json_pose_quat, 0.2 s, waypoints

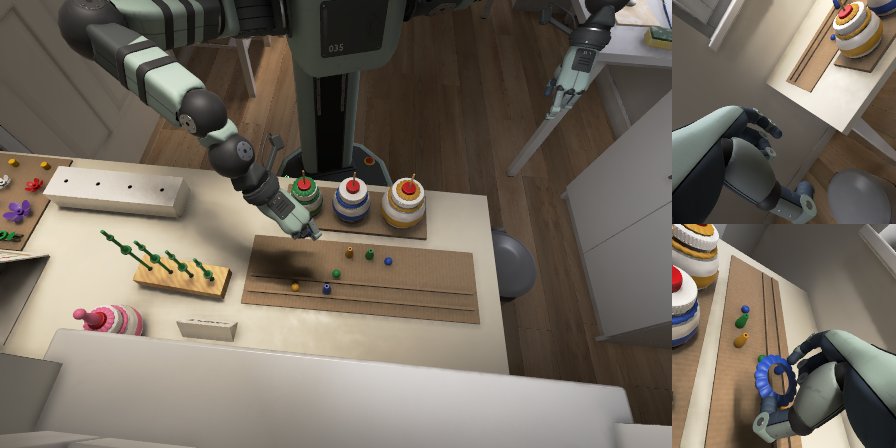R 500 -202 872, -7 11 -99, 82 58 1, 29, tips 14 12 91, 13 69 92, 5 38 52, -9 36 47. L 391 352 962, 0 0 -100, -86 50 0, 38, tips 13 -5 95, 13 -74 96, 5 -37 62, -8 -34 55. Base. Camera 817 -226 1478, -45 14 -88, 25 97 2
{"right": {"position": [0.500, -0.202, 0.872], "rotation": [0.056, -0.459, -0.886, -0.033], "gripper": 0.029, "thumb": [0.014, 0.012, 0.091], "index": [0.013, 0.069, 0.092], "middle": [0.005, 0.038, 0.052], "ring": [-0.009, 0.036, 0.047]}, "left": {"position": [0.391, 0.352, 0.962], "rotation": [0.000, -0.498, 0.867, 0.002], "gripper": 0.038, "thumb": [0.013, -0.005, 0.095], "index": [0.013, -0.074, 0.096], "middle": [0.005, -0.037, 0.062], "ring": [-0.008, -0.034, 0.055]}, "base": [0.000, 0.000, 0.000]}

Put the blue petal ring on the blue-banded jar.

{"right": {"position": [0.459, -0.131, 0.917], "rotation": [0.058, -0.350, -0.934, -0.025], "gripper": 0.014, "thumb": [0.013, 0.018, 0.090], "index": [0.014, 0.059, 0.090], "middle": [0.005, 0.038, 0.053], "ring": [-0.009, 0.035, 0.048]}, "left": {"position": [0.391, 0.352, 0.961], "index": [0.013, -0.074, 0.097]}, "base": [0.000, 0.000, -0.001]}
